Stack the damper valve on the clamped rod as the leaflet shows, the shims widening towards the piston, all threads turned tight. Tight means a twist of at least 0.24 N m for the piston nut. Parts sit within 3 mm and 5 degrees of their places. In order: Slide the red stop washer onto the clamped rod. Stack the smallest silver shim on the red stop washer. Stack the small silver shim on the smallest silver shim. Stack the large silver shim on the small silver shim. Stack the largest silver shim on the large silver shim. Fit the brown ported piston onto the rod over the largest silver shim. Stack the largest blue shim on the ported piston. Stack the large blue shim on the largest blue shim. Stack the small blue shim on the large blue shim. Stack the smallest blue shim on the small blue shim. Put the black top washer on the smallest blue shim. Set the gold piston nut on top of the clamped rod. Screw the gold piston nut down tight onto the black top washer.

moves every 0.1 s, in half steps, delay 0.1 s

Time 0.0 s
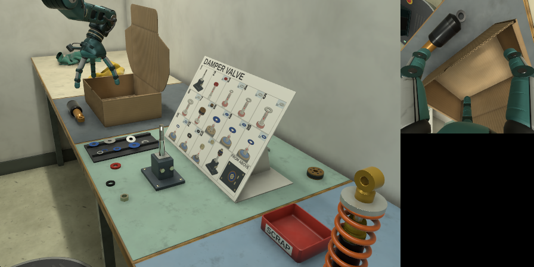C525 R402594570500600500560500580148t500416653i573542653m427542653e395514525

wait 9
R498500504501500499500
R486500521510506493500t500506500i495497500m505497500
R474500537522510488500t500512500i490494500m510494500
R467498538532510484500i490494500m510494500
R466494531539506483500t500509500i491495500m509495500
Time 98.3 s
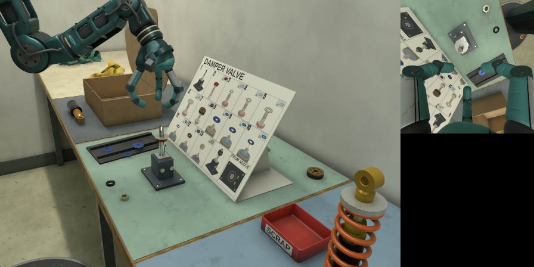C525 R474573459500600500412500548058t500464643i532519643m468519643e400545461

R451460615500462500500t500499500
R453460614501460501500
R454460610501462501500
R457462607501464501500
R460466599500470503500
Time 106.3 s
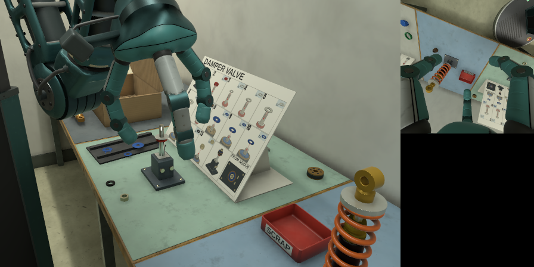C525 R494542344520598494469512594097t500438652i547527652m453527652e448543385

Rt500508500i490494500m510494500
Rt500508500i490494500m510494500
Rt500509500i496498500m504498500
Rt500511500i496498500m504497500
Rt500512500i497498500m504498500
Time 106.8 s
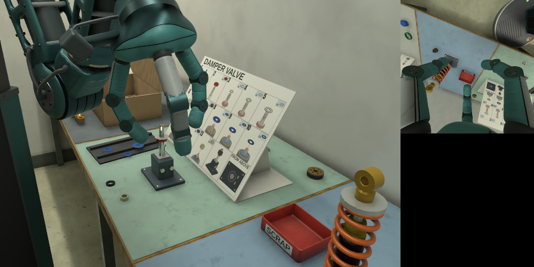C525 R494542344520598494469512594070t500451652i534520652m465520653e448543385

Rt500505500i498499500m502499500
Rt500512497i482490494m518490494
Rt500503500i499499500m501499500
Rt500509498i490494497m510494497 B501500503
Rt500499502i508504503m493504503 B505500511
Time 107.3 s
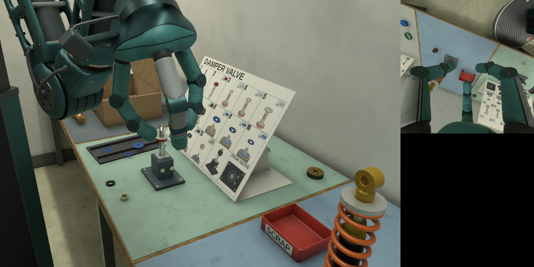C525 R494542344520598494469512594046t500464651i525514651m475515651e448543385

Rt500499501 B511500524
Ri507504502m493504502 B517501539
R507502502 B523501554
R507502502500498500500 B527502565
B531503576
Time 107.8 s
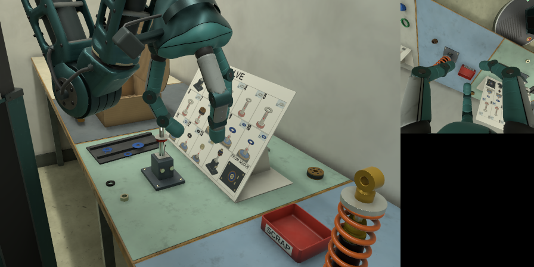C525 R507542351520598496460512591055t500464652i531518653m469518653e456543387

R503500503 B534504584
B538504588
B539505590
B540505591
B540505589
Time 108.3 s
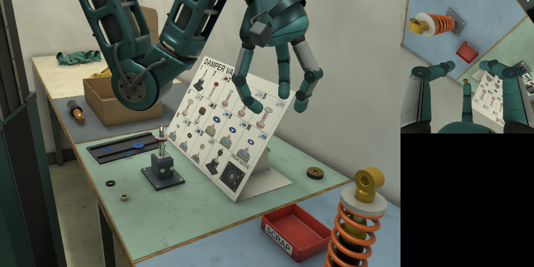C525 R537542379521598502436512576056t500464652i531518653m468518653e477543398

B540505586
B538505582
B536505574
B533504565
B528504555
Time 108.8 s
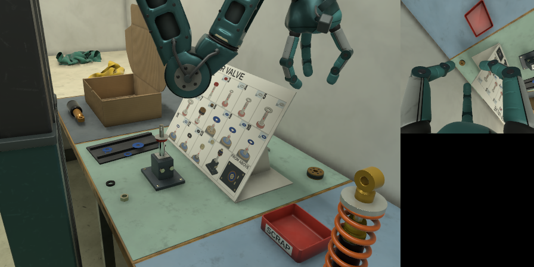C525 R559542416519598508417512554056t500464652i531518653m468518653e496543417

R497500497 B523503545
B518503534
R496498496 B513502523
B507502512
R499498496500502500500
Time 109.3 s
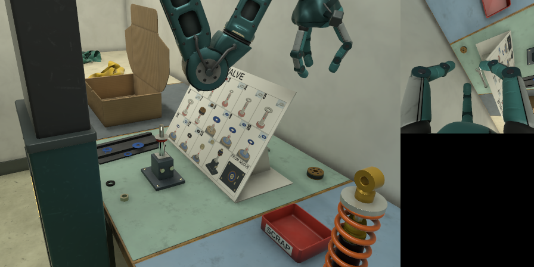C525 R566542436518598510410512542056t500464652i531518653m468518653e505543430

hold
hold
hold
hold
hold
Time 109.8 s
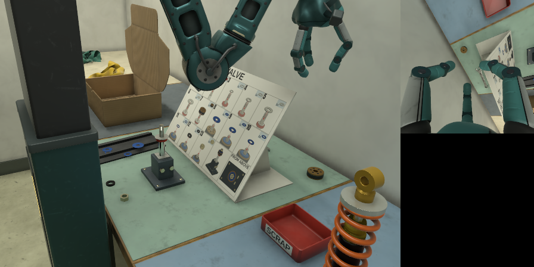C525 R566542435518598510410512543056t500464652i531518653m468518653e505543430

hold
hold
hold
R513512502501506501500t500503499i496498499m504498499 B500500500
R527528505503514503500t500508498i490494497m510494497
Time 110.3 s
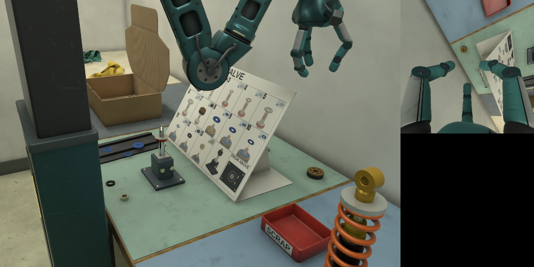C525 R567542435518598510410512543056t500464652i531518653m468518653e505543431

R539542510504522504500t500504499i495497499m505497499
R546548512505528506500t500498501i502501501m498501501
R546546512504534507500
R541540512502534509500t500497501
R532536511501534510500
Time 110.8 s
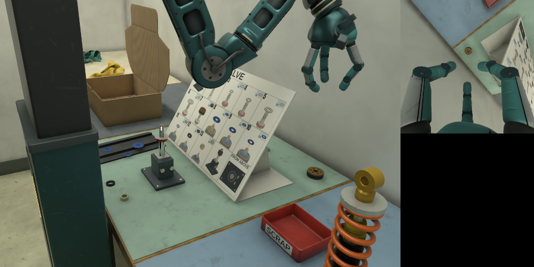C525 R577553438515598510422505563051t500465652i529517652m471517652e507543432

R525532510501534510500
R518532511500534511500
R514534512500534511500
R512546513498532510500
R512560516498530510500
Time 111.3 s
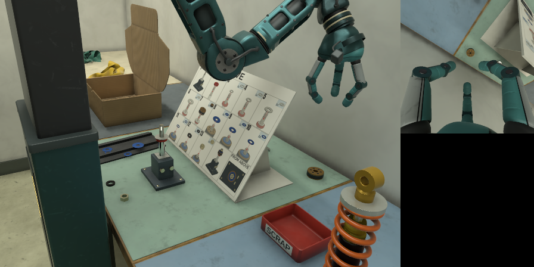C525 R582562441507599507445498583052t500465652i530517653m470517653e514539436

R512574519498526507500
R513582520498522504500
R510588520500518503500
R508588523501516501500
R505588523503518500500
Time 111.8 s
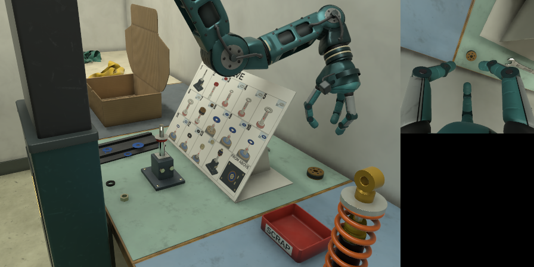C525 R585583446503600505464496593052t500465652i530517653m470517653e516538438

R503586524501520499500
R503584524500520500500
R500578524500520500500
R499568520501520501500
R498556515501518501500
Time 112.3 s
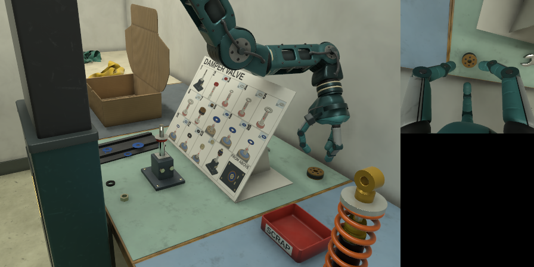C525 R586605452503600505480496598053t500465652i530517653m470517653e520535442

R498540513500512500500
R497526508500508500500
R498514504
R500504500501502499500
hold
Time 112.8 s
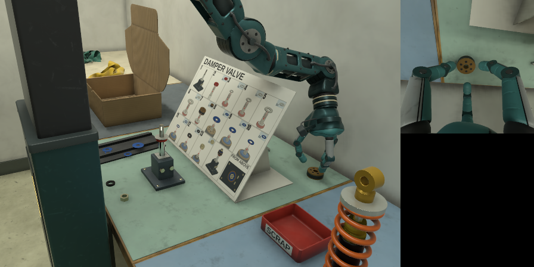C525 R586613454503600505489495599053t500465652i530517653m470517653e525530445

hold
R501512499
R501526499499498501500
R503532500
R503528500
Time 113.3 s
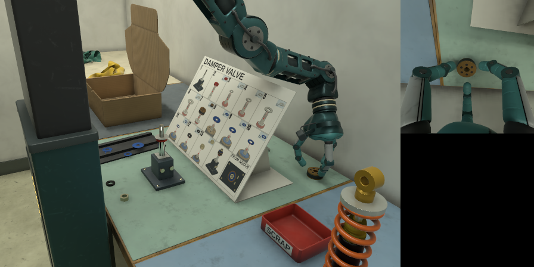C525 R586616454503600505488495599053t500465652i530517653m470517653e526529446

R500520500
R499514499
hold
hold
hold
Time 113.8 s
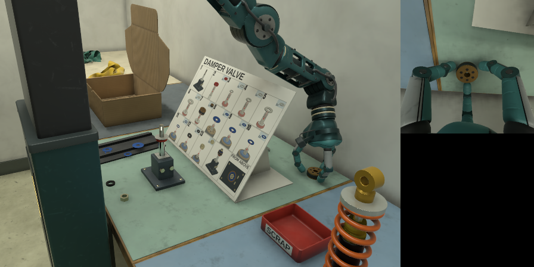C525 R586620454503600505488495599053t500465652i530517653m470517653e532523448

Rt500505500i495497500m505497500
hold
Rt500505500
Rt500505500i495497500m505497500
Rt500505500i495497500m501500500
Rt500502499i496498498m504498498
Rt500505497i492496496m509495496
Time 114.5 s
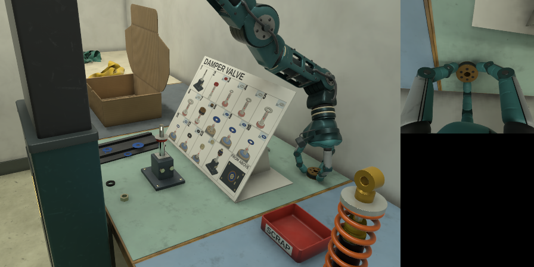C525 R586620454503600505488495599042t500471653i525514653m474515653e532523448

Rt500506497i492495496m510494496
hold
Rt500507498i491495497m510494497
Rt500508498i490494496m511494496
Ri489494496
hold
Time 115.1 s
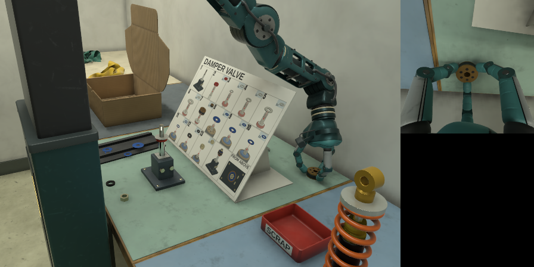C525 R586620454503600505488495599040t500471652i524514652m475514652e532523448

R501496499t500508497
R503486497501500501500
R503474489504504502500
R505460479507508505500
R507448464511512509500
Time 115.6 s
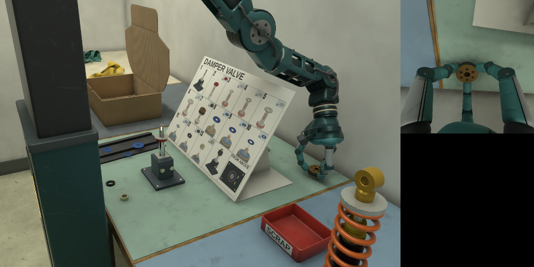C525 R586618453502600506489494599040t500472652i524514652m475514652e529527446

R512434448515514511500
R515428437518518514500
R517426430519518515500
R519424429521516516500
R517426427519512515500
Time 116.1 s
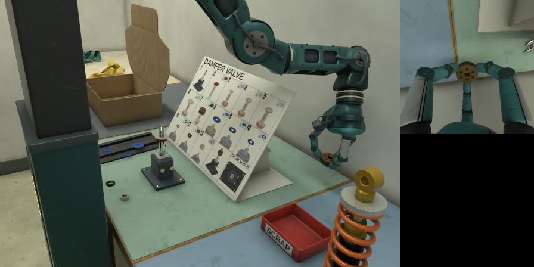C525 R589601440494598520504480598040t500472652i524514652m475514652e529530434

R517426430518508514500
R514430430516504512500
R511434438515498508500
R506442448514490503500
R503452462510480496500
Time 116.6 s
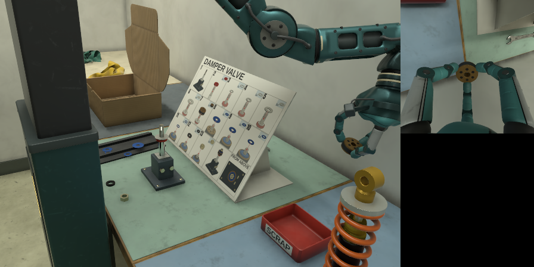C525 R593582422485592536513466593040t500472652i524514652m475514652e537523422

R501462475506474489500
R496474487503470486500
R494480497501470483500
R493486501499468482500
R493490507499468482500
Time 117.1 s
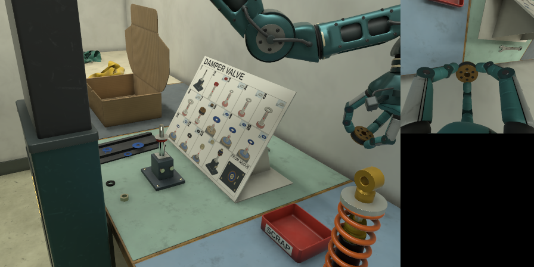C525 R593573416485591537488461591040t500472652i524514652m475514652e535525418

R491492508498468483500
R491494511498468483500
R490496512497468481500
R489496515495468483500
R489496515494468481500
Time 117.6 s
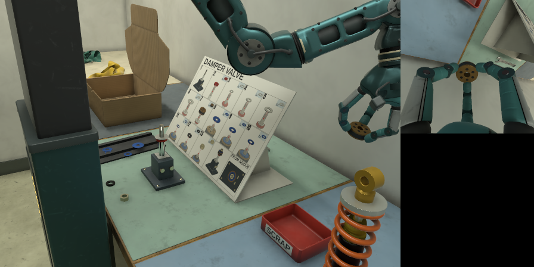C525 R590571418490594532456467584040t500472652i524514652m475514652e526532420

R489498515494470481500
R488500516492470483500
R488498519492468486500
R486498521491468484500
R485496519491468484500
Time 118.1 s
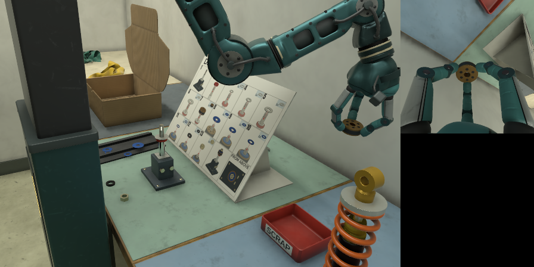C525 R588571422497597523430481569040t500472652i524514652m475514652e517538423

R484494521489470483500
R481492520488470484500
R475480520488476484500
R467462517489486483500
R458442517494500484500
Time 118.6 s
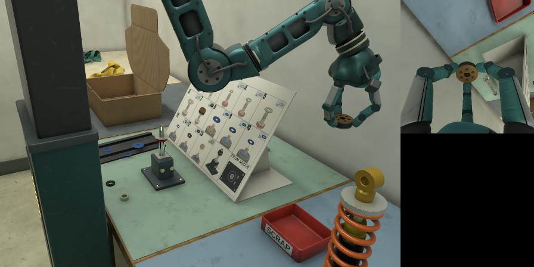C525 R583568427507599514413499549040t500472652i524514652m475514652e506543426

R448428515498510489500m511493496
R443424517502510493500
R441430524502500496500
R445442529500492497500
R452456530499486499500
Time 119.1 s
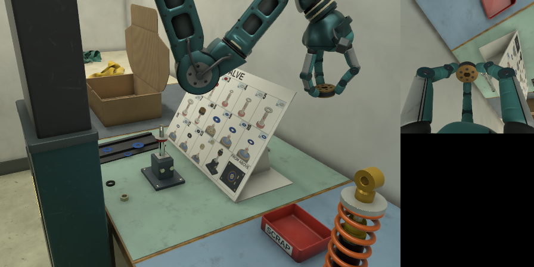C525 R571551432518598510414510551040t500472652i524514652m475514652e501545428

R462468527497484500500
R474480522497486500500
R485488514497490500500
hold
hold
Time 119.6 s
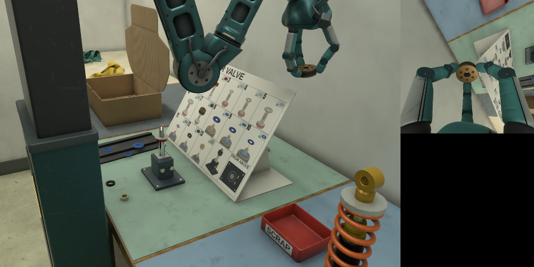C525 R562544438518598510409513540040t500472652i524514652m475514652e500545431

R500500500501500501500m511492495
Rm511492495
Rm511492496
Rm511492496 B497500500
Rm510492496 B490500500
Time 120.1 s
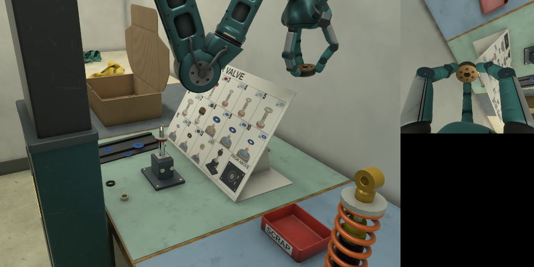C525 R562543438518598510409512540040t500472652i524514652m475514652e501545431

Rm511492496 B478500500
Rm511492495 B466500500
Rm511492495 B455500501
Rm511492495 B446500501
Rm510492496 B439500501
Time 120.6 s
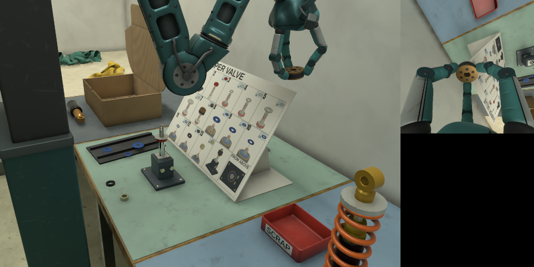C525 R551544432517598510409512540040t500472652i524514652m475514652e490545424

Rm510492496 B434500501
Rm510492496 B431500501
Rm510492496 B431500501
Rm510492496 B433500500
Rm510492496 B437500500
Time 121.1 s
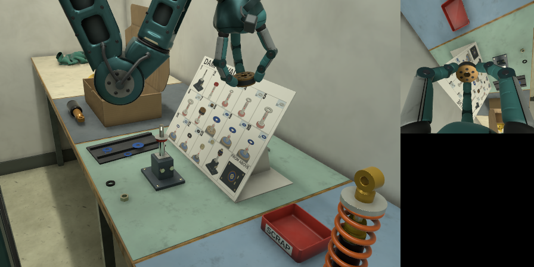C525 R521543414518598510409512540040t500472652i524514652m475514652e461545407

Rm510492496 B443500500
Rm510492496 B451500500
Rm510492496 B460500500
Rm510492496 B471500500
Rm510492496 B483500500
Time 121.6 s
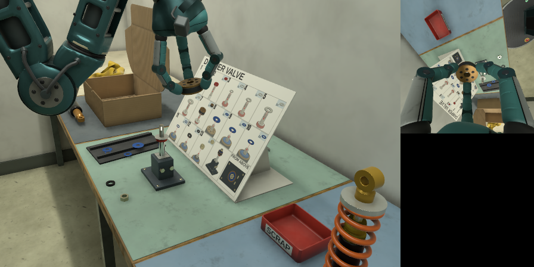C525 R496543399518598511409512540040t500472652i524514652m475514652e436545392

Ri490494496m510492496
Rm510492496
Rt500509497m510492496
Rm510492496
Rm510492496
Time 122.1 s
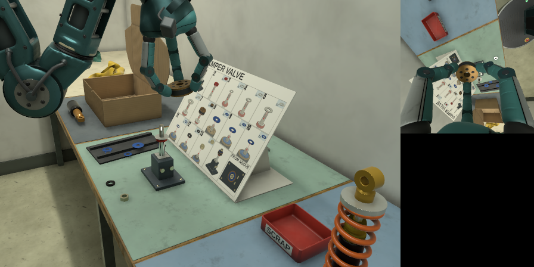C525 R494544398518598510409512540040t500472652i524514652m475514652e433545390

Rm510492496
Rm510492496
Rm510492496
Rm510492496
Rm510492496
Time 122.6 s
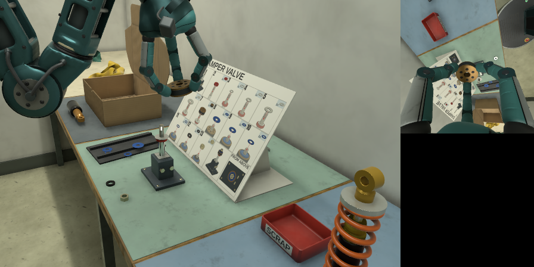C525 R493543397518598510409512540040t500472652i524514652m475514652e433545390

R499500501m510492496
R494508514499496501500m510492496
R489520532499492501500m510492496
R483536556497484506500m510492496
R480546576495478507500m510492496
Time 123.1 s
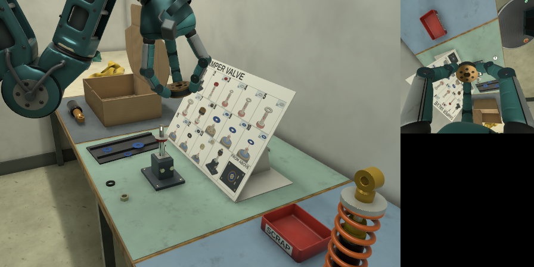C525 R493545400517598510408512537040t500472652i524514652m475514652e431545391

R476552587494472508500m510492496
R475554588494468508500m510492496
R474554587495466510500m510492496
R475554585495466510500m510492496
R476554587495466510500m510492496
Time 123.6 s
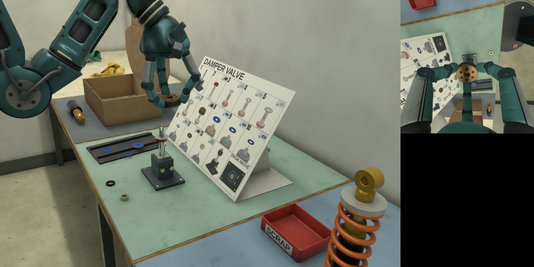C525 R486559422507599508401506513040t500472652i524514652m475514652e423547394

R476552587494468508500m510492496
R478548583495472507500m510492496
R480546573497478506500m510492495
R485542549498486504500m510492495
R490540528500492503500m510492496
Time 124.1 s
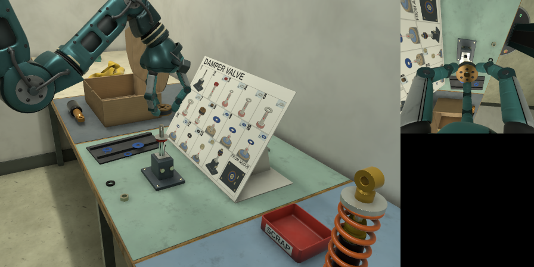C525 R480572443498600503401499486040t500472652i524514652m475514652e422546399

R497532511501496501500m510492496
R500524503m510492496
R500512500m510492496
Rm510492496
R500500500m510492496
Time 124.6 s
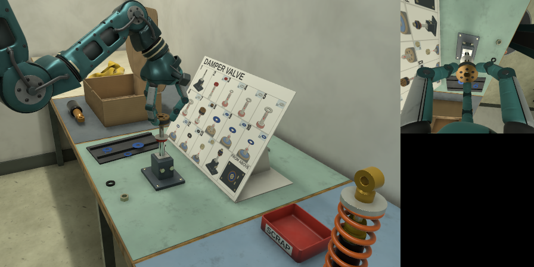C525 R479580447497600502402497482040t500472652i524514652m475514652e421547398

Rm510492496
Rm510492496
R501500499m510492496
R503500497m510492496
R503502497m510492496
Rm510492496
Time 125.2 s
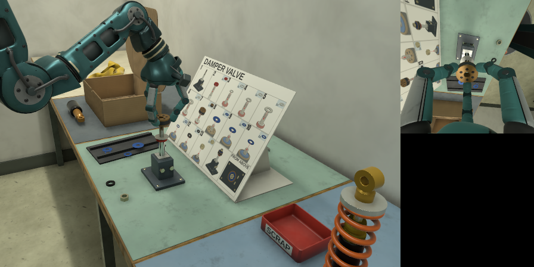C525 R479580446497600502402497482040t500472652i524514652m475514652e421547398

R499508499m510492496
R499514499m510492496
R500522500m510491496
R500526500m510491496
R500528500m510491496
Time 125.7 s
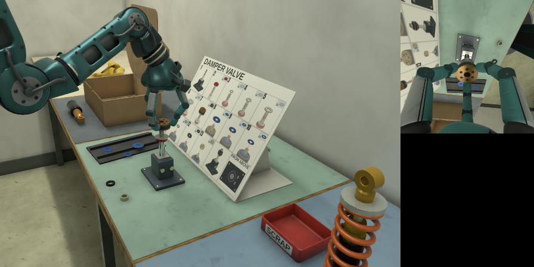C525 R479584446497600502402497482040t500472652i524514652m475514652e420547397

R500528500m510491496
R500522500m510491496
R500514500t500507497i491495497m509493496
R500506500t500503499i496498499m504497499
Rt500499500i501500500m499500500
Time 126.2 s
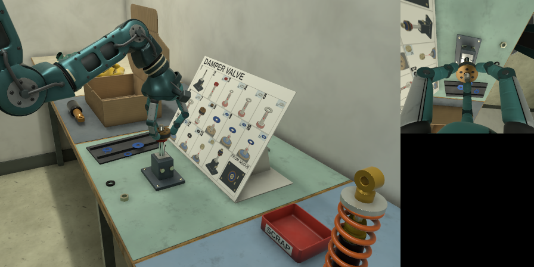C525 R479589446497600502402497482040t500472652i524514652m475514652e419547396

Rt500499500
Rt500498500i502501500m498501500
Rt500498500i502501500m498501500
Rt500497500i503502500m497502500
Ri503502500
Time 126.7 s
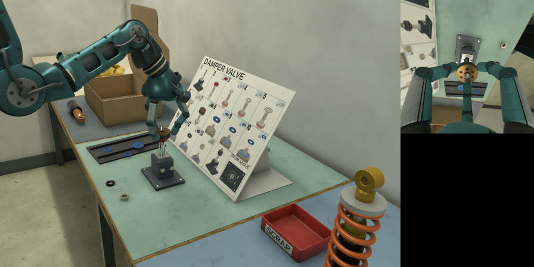C525 R479589446497600502402497482046t500469652i526515653m473516653e419547396

Rt500498500
hold
Rt500499500
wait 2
R500486500
R500470500
R500460500
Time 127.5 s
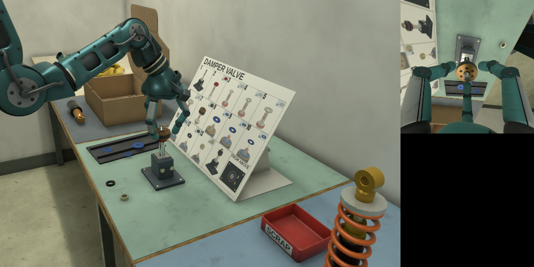C525 R479587446497600503402497482051t500466652i529517653m470517653e419547396

R500460500
R500468500
R500478500
hold
R500496500
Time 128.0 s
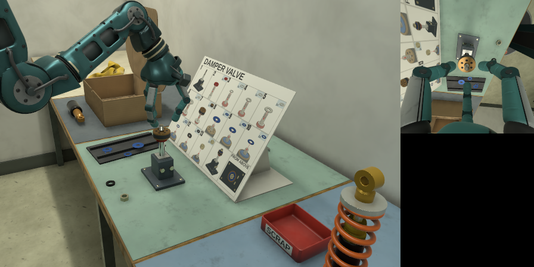C525 R479579446497600503402497482051t500466652i529517653m470517653e421547398

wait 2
Ri501500500
Rt500493502i507504502m494504502
Rt500476505i521512504m480512504
Rt500464503i534520502m466520502
Rt500460498i536521498m463521498
Rt500474496i526515496m474515496
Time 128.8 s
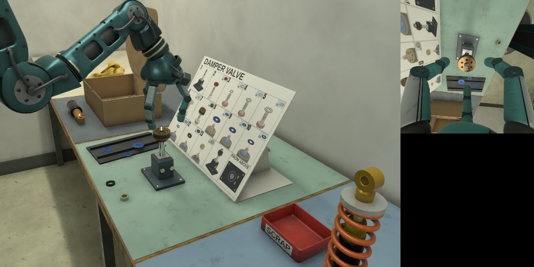C525 R479579446497600502402497482092t500445657i547527657m453527657e421547398

Rt500484496
Rm495503498
hold
hold
R498480504t500512501i496498500m504498500
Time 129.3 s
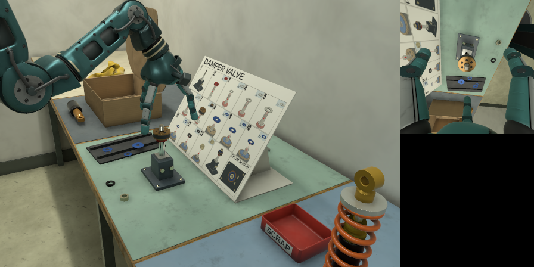C525 R479579446497600502402497482148t500416652i573542653m427542653e421547398

R492466512t500515500i491495500m509495500
R480494535t500512500i491495500m510494500
R466536555499502499500t500506499i491495499m509495499
R459562568499504499500t500504499i491495499m509495499
R456570570499504499500t500504500i491495500m510494500
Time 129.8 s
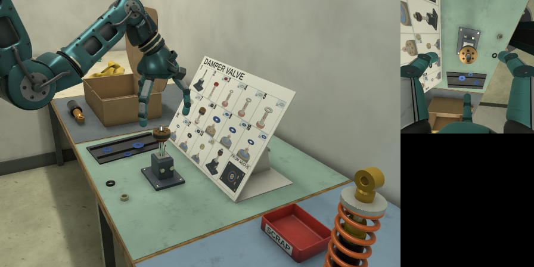C525 R475579453497600502401497483126t500430653i563536653m438536653e421546401

R456572570499504499500t500505500i490494500m511494500
R457572569499504499500t500506500i490494500m511494500
R457572569500504497500t500507500i490494500m510494500
R457572569500504497500t500508500i490494500m511494500
R459568565500504497500t500508500i490494499m511494497
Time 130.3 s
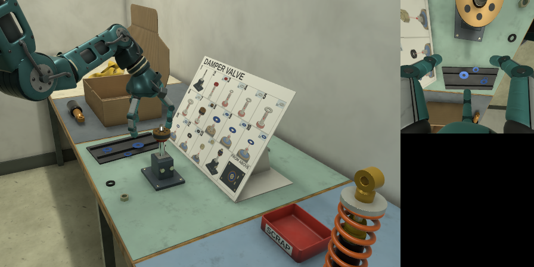C525 R464598471499600500401499487098t500438652i548528653m453527652e419544409

R463562561500504500500t500508500i490494495m510494493
R471558545t500508500i490494490m510494489
R480550532500502500500t500509500i489494486m509495487
R489540515t500512494i496498493m504498493
R497528506t500512491i496498493m503498494
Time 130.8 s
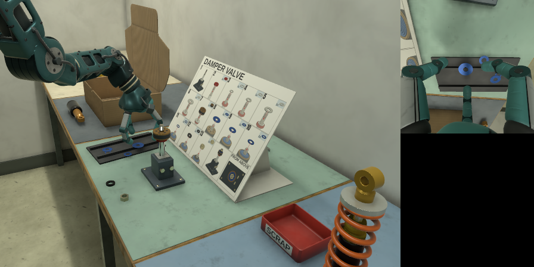C525 R456614484500600499401499490065t500451652i532518643m469518642e420539422

R499516499t500511488m501499498
Rt500509491i498499498
Rt500510497i490495495m510494495
Rt500497504i499500500m501500500
Rt500499500
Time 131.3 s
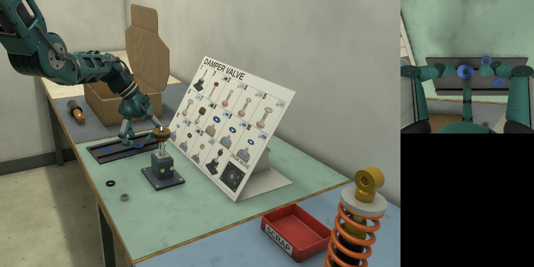C525 R455617485500600500401500490046t500468640i527516637m473515636e420538424

Rt500499495
hold
hold
R503512500501500499500t500503499i498499500m502499500
R504522502t500501500i497498498m503498498
